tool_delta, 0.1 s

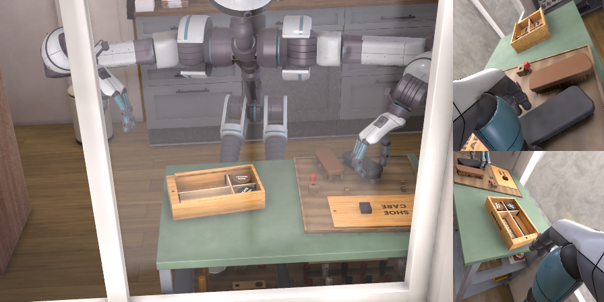R -367 796 1731, 0 100 0, 72 0 -69, 119, tips 21 -14 152, 30 130 154, 6 130 155. L 405 951 1670, 0 100 -1, 88 0 47, 69, tips 22 -13 153, 30 -103 155, 6 -103 154. Camera 1002, -2 47 88, 100 4 0

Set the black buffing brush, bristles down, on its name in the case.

R500500500t500500500i500500500m500500500 L500500500500500500483t500490500i500510500m500510500
